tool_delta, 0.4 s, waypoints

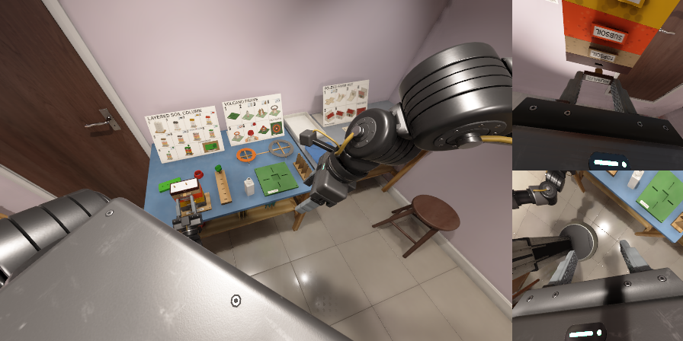R 120 358 224, -30 94 13, 39 0 92, 74. L -313 660 384, -27 -35 90, -96 0 -29, 49. Base. Head 28 50. Camera 840, 0 77 64, 100 0 0

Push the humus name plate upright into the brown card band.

R500500500500501500500 L503499507500500500499 B500500499
